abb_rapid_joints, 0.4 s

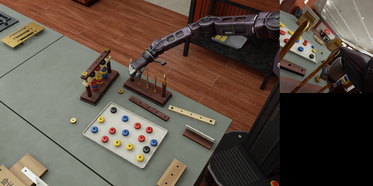R joints 55 53 -70 50 -32 21 103, 640 -379 113, 43 13 -89, 85 27 45, 8, tips 15 25 90, 15 54 91, 6 37 62, -8 34 55, -18 33 50. Torso joints 719. Base. Camera 923 511 1061, -22 -62 -75, -94 34 -1
MoveAbsJ [55.2,52.8,-70.2,50.0,-32.2,21.3,102.7], vmax, fine, tool0;
g_MoveTo 8.0;
Set_thumb [14.6,24.7,90.2];
Set_index [14.6,54.2,91.3];
Set_middle [5.6,36.5,62.0];
Set_ring [-8.5,33.9,55.4];
Set_little [-18.2,32.8,49.5];
Set_torso [718.9];
Set_base [0.0,0.0,0.0];

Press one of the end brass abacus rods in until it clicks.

MoveAbsJ [52.3,50.2,-65.5,45.7,-30.1,23.8,97.3], vmax, fine, tool0;
g_MoveTo 8.4;
Set_thumb [14.7,24.1,90.4];
Set_index [14.7,54.9,91.6];
Set_middle [5.6,36.6,61.5];
Set_ring [-8.8,34.2,54.9];
Set_little [-18.0,32.7,48.9];
Set_base [0.0,0.1,0.0];
